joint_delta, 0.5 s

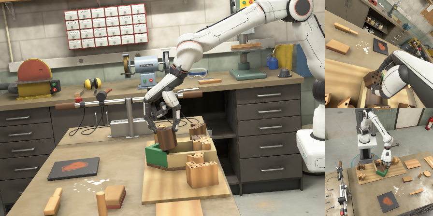R joints -25 20 90 -40 56 35, 675 229 166, -10 1 -100, 97 -21 -10, 32, tips 21 30 176, 22 103 178, 9 64 89, -14 60 80, -31 59 73. Torso joints 509. Base. Camera 432 1725 584, 16 -96 -22, -99 -14 -9

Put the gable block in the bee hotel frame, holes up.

R469555428332716735485t503532492i504468491m500500500r499501499l501500500 B500500500
